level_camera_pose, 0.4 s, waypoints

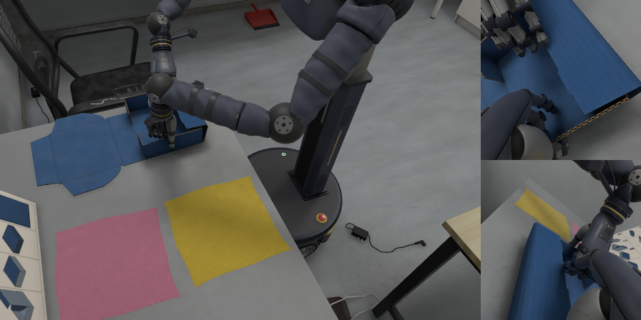R -174 767 889, 6 95 -30, 19 -31 -93, 96, tips 15 -10 122, 21 106 124, 4 106 125, -13 107 122, -28 104 102. L -155 795 706, 20 91 -37, 44 -42 -79, 12, tips 13 -46 122, 15 -102 124, 6 -44 74, -10 -40 66, -22 -39 60. Base. Camera 1633, 4 77 64, 100 -6 0
R457692472506595470519469407096t500500500i500500500m500500500r500500500l500500500 L461699426520591463544458421012t500500500i500500500m500500500r500500500l500500500 B500500500

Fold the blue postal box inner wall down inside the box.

R456692472506595470519469407096t501504501i501506497r501499500 L462700426521590461543456422009t501495498i501497500l501500499
